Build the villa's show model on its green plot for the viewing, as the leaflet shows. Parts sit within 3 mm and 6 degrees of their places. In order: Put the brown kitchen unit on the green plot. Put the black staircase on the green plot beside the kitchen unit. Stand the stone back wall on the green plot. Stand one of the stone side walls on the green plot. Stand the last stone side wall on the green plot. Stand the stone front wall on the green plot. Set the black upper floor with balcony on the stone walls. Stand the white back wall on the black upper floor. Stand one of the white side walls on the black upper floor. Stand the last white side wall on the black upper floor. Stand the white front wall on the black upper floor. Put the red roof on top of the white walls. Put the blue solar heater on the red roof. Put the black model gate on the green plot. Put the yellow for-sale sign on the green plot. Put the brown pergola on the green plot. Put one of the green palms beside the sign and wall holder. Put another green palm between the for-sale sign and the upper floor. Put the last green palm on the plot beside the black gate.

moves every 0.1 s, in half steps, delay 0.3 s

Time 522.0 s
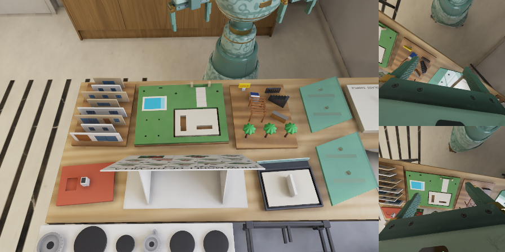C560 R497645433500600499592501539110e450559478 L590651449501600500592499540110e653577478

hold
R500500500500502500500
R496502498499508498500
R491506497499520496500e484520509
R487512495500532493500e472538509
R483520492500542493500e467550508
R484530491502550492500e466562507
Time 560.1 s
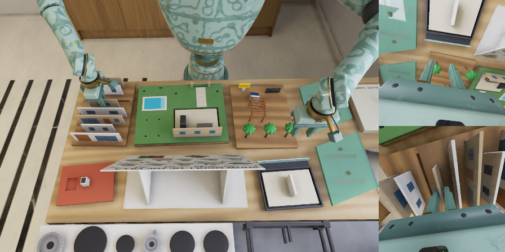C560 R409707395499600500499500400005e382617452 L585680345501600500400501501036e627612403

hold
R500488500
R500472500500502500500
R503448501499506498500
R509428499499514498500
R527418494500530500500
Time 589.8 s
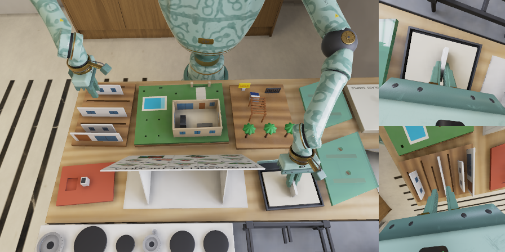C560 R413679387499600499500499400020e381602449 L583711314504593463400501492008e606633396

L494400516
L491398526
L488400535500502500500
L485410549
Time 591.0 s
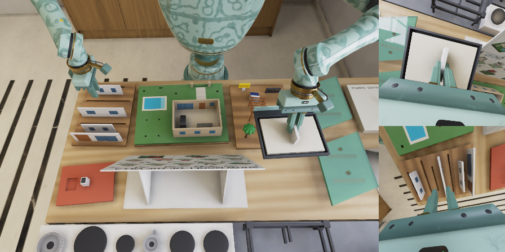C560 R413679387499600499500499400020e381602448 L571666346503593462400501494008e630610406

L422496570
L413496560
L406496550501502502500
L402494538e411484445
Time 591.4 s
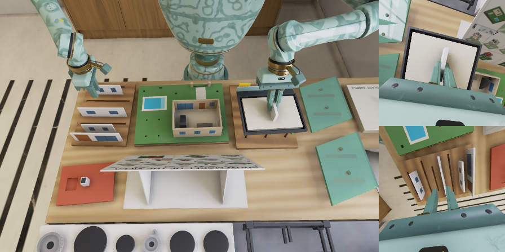C560 R413679387499600499500499400020e381602448 L557666364503593462400501493008e625610401

L401494529500502500500e399462445
L399496526e392462453
L401502522e391474465
L403514521e391482475
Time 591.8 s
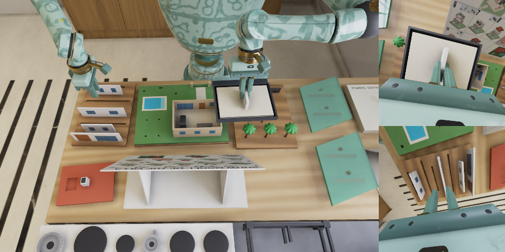C560 R413679387499600499500499400020e381602448 L535665372503593463400501494008e605607389

L406530518501502502500e399496484
L421550515e411512493
L437566514e424520499
L460572508498502501500e446526503
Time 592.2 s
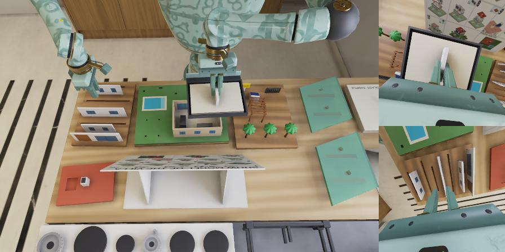C560 R412679387499600499500499400020e381602448 L514669376503593463400501495008e581603383

L479572505e469536504
L492554503e483528504
L499532503e489514502
L501514502e500504500
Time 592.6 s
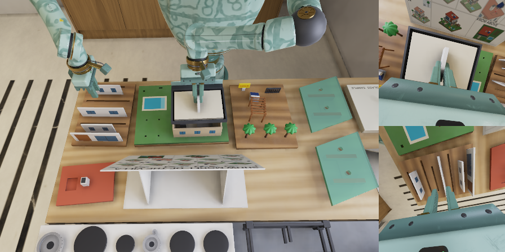C560 R412679387499600499500499400020e381602449 L503685378503592462400501496008e568609383

hold
hold
hold
L500502500
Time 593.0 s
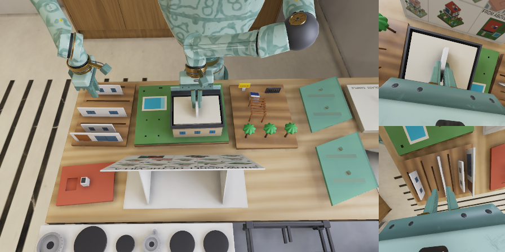C560 R412679387499600499500499400020e381602449 L503689378502593462400501496008e567611383

L500506500501500502500
L500508500
L500508500
L499508503
L499508503
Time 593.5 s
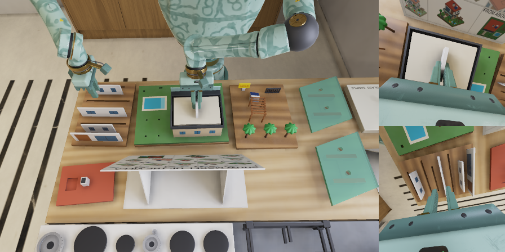C560 R412679387499600499500499400020e381602449 L503691378502593463400500496008e567612383

hold
hold
hold
R494496499 L501500502500500500518
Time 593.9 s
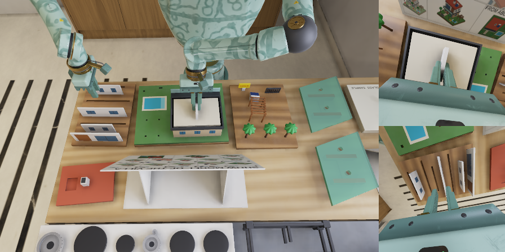C560 R412679387499600499500499400020e381602449 L503693378502593463400500496008e567614384

R491500497 L501498502
R488524496500502500500 L501486502
R485552496 L500472500
R489570498 L500454500
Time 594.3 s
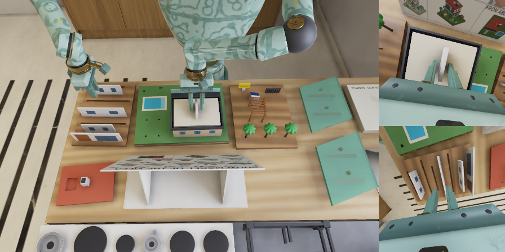C560 R412679386499600499500499400020e381602449 L503693378502593463400501496026e567614384

R496574501 L504440499
R498558501498502501500 L525444505
R500534500 L547456509503500501500
R501514502 L575470514507504500500
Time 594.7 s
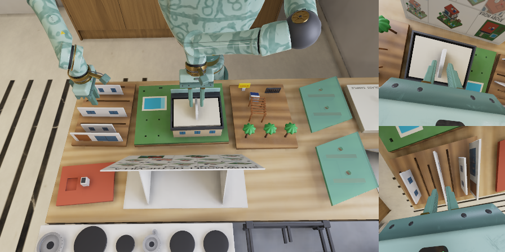C560 R409693386499600500499500400020e383607446 L503683378502593463400500496026e568607383

L597480518512508499500
L607488521514508500500
L608494520516508499500
R500500500 L610498522516510499500e615488540
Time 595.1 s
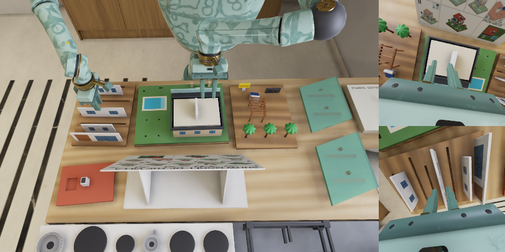C560 R409698386499600499498499400020e383609445 L519676381500595467400500499026e585601383

L610500522515510497500e614488550
L610498522515510497500e612486561
L610498522518510498500
L610498519517508496500
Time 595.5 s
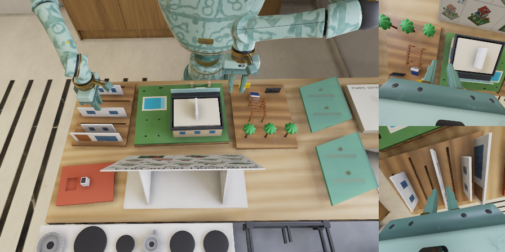C560 R409698385499600499498499400020e383609445 L542675385499598478400500506026e611599392

L610498519514508495500
L610500522515510497500
L610504522515510497500
L600512519512508497500
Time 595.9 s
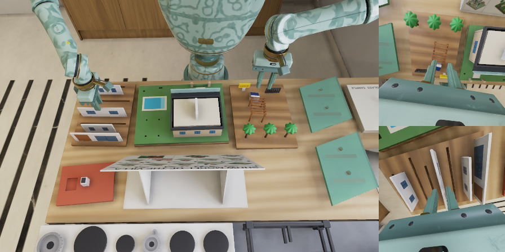C560 R409698385499600499498499400020e383610445 L567674390499600490401500513026e634598410

L585520514509504496500
L554524509505502497500
L528522505
L511514502
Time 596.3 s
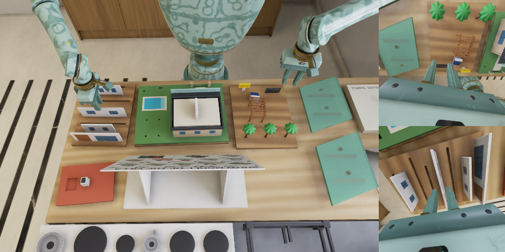C560 R409698386499600499498499400020e383610445 L588677395500600500402500519026e647601431

hold
hold
hold
R499508503
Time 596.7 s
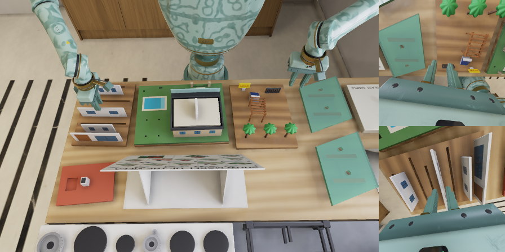C560 R409698386499600499498499400020e383610445 L591680395500600500402500520026e648603433

R499518503
R500530500
R500536500
R500532500
R500522500
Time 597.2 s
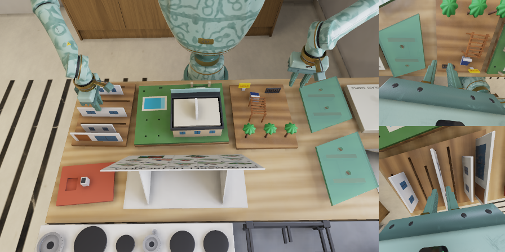C560 R409700386499600499498499400020e384610444 L591680395501600500402500519026e648603433

R500512500
R500504500
hold
hold
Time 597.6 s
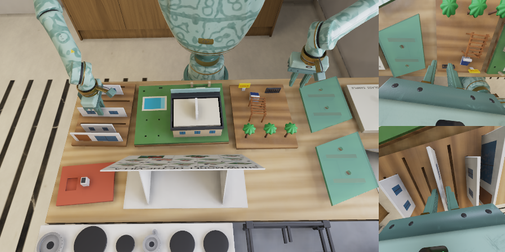C560 R409707386499600499498499400020e385614442 L591680395501600500402501519026e648603433

R501500502502500499480
hold
hold
hold
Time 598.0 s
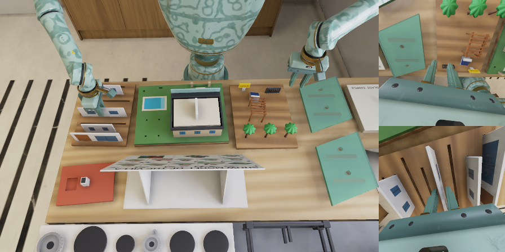C560 R409708386499600500498500400019e385614442 L591680395501600500402501519026e648603433

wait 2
R498488501
R500472500
R507448495
R516428491
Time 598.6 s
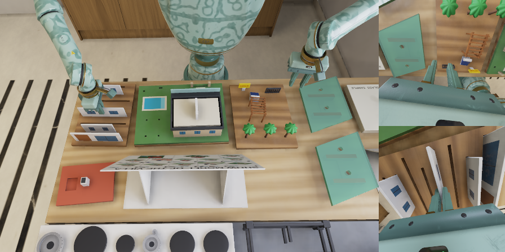C560 R409708386499600500499500400005e385614442 L591680395501600500402501519026e648603433

R537422480500498500500
R558428468
R573444457501498502500e528474445
R584458449
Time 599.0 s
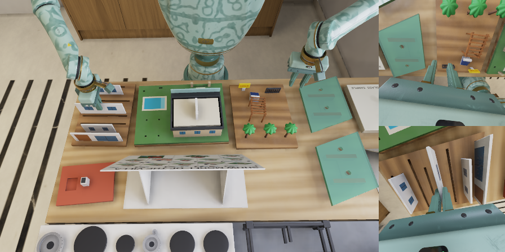C560 R411695384499600499499499400005e384608443 L591680395501600500402501519026e648603433

R589472449
R593480451500498500500
R595482454498498501500
R595484459498498501500
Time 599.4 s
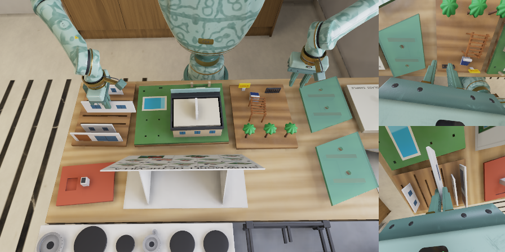C560 R428683374498600500500500400005e392604429 L591680395501600500402501519026e648603433

R599482464
R599482471
R603482478498498501500
R604482485
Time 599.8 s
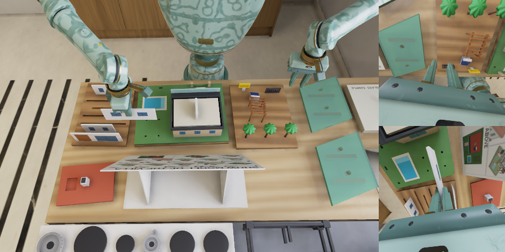C560 R447680365497600500501500400005e403604417 L591680395501600500402501519026e648603433

R605482494
R603484502500498500500
R605490505
R601498506498498501500
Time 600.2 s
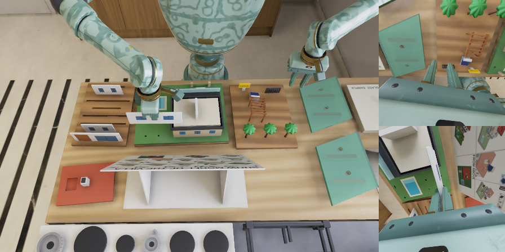C560 R473676360496600499502499400005e423603404 L591680395501600500402501519026e648603433

R587518506
R564534505
R536534502
R513526501
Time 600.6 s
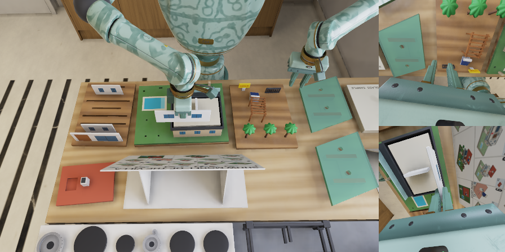C560 R495675360495600499503499400005e440604399 L591680395501600500402501519026e648603433

R501514502
R499504503
hold
hold
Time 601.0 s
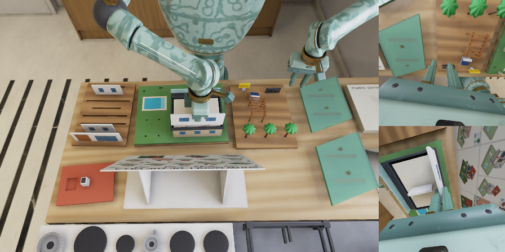C560 R502681361495600499503499400005e445608398 L591680395501600500402501519026e648603433

hold
R497502499
R497506499503500501500
R498510501
R500510500
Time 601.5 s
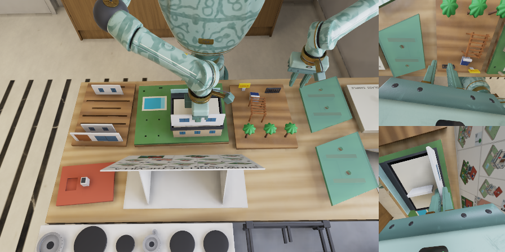C560 R502682361496600498504499400005e445608398 L591680395501600500402500519026e648603433

R503506501
R503504501
R501506502
R501508502499500498500
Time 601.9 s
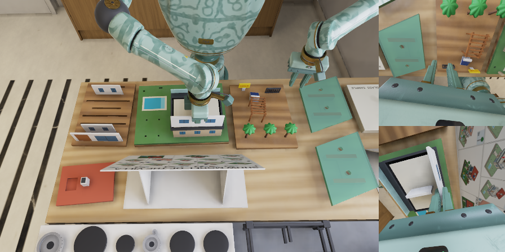C560 R502684361495600500504500400005e446610398 L591680395501600500402500519026e648603433

R498508501499500496500
R497506499500500493500
R498504501
hold
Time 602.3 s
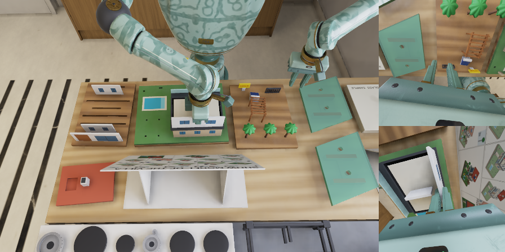C560 R503686361496600499504499400005e446611398 L591680395501600500402500519026e648603433

hold
R500500500500500500515
hold
hold
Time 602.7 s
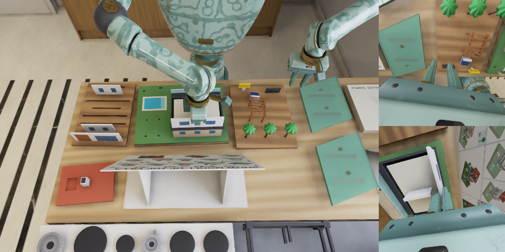C560 R502687361499600499503499400005e444612399 L591680395501600500402500519026e648603433

hold
R499496503
R499486503
R500474500
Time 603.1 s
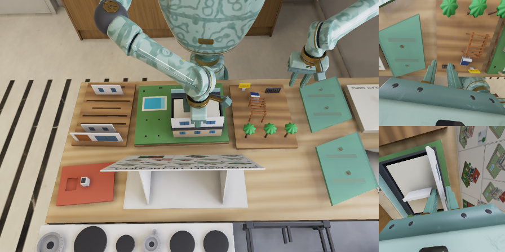C560 R502687361499600499503499400020e444612399 L591680395501600500402500519026e648603433

R500456500
R496444501
R477452501
R452470504
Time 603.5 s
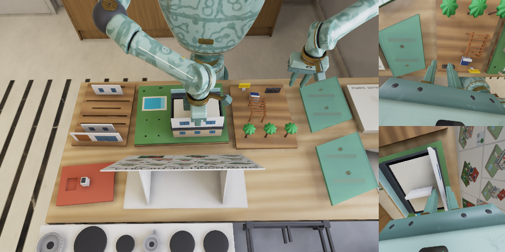C560 R502684361499600499503499400020e444610399 L591680395501600500402500519026e648603433

R426486505
R405498507500502500500
R395508509
R395514509501502502500
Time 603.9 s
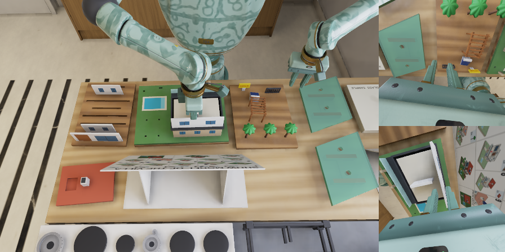C560 R495674361499600499503499400020e434603400 L591680395500600500402500519026e648603433

R396516508
R395516506500502500500
R394516508
R394516508
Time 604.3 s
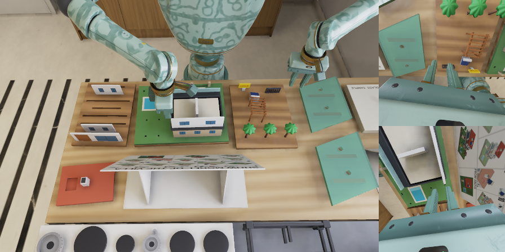C560 R472676363499600499502499400020e416603408 L591680395500600500402500519026e648603433

R398518510501502502500
R396518508
R397518505500502500500
R395522506
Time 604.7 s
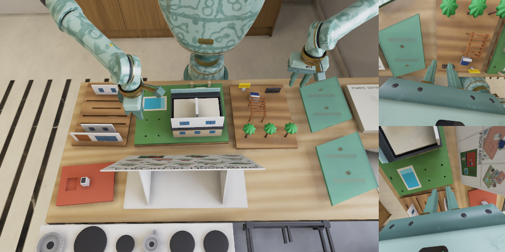C560 R448680364499600499501499400020e402603418 L591680395500600500402500519026e648603433

R396528508500502500500
R404534508
R421546506499502503500
R440552505
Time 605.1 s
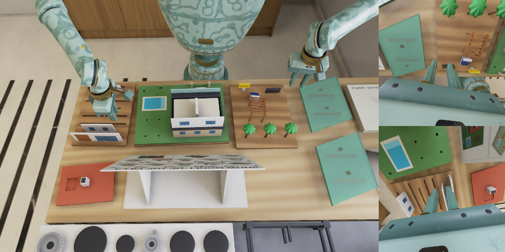C560 R428684366499600499500499400020e395605425 L591680395500600500402500519026e648603433

R466542504
R487530502
R497514499
hold
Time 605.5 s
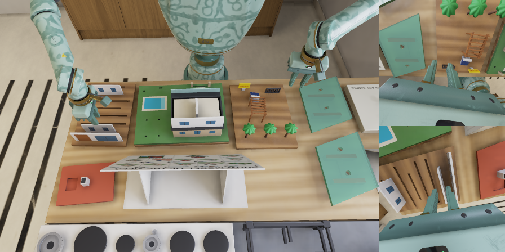C560 R409695367499600500499500400020e391610431 L591680395501600500402500519026e648603433

hold
R502506499
R500516500
R500530500
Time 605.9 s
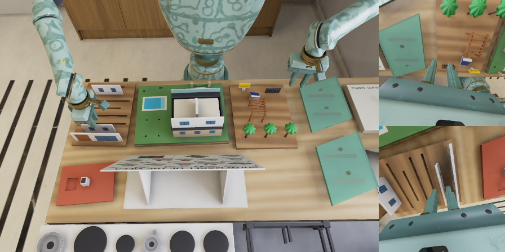C560 R408698367499600500499500400020e392611430 L591680395501600500402501519026e648603433

R501538502
R501532502
R501522502
R500510500
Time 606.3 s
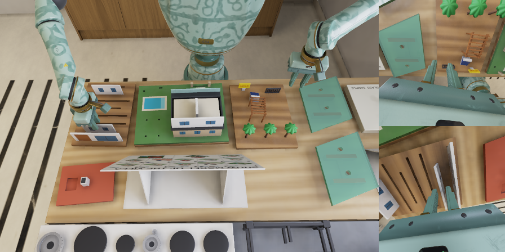C560 R408704367499600500499500400020e393615429 L591680395501600500402501519026e648603433

R500504500
R500502500
hold
hold
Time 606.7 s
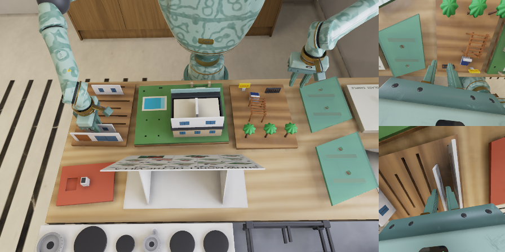C560 R409707367499600500499500400020e394617428 L591680395501600500402501519026e648603433

R501498502499500498480
hold
hold
hold
